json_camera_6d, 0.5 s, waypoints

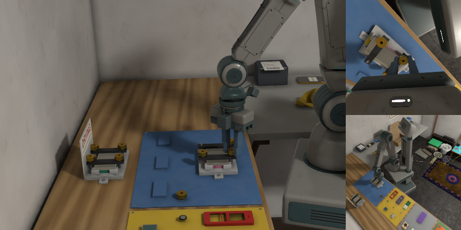R 161 94 1396, 4 92 38, 73 23 -64, 25. Camera 1484, -5 -92 -38
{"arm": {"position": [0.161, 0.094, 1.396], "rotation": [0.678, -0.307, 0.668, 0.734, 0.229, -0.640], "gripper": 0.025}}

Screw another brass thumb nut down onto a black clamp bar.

{"arm": {"position": [0.161, 0.094, 1.396], "rotation": [0.783, -0.270, 0.560, 0.620, 0.274, -0.735], "gripper": 0.040}}
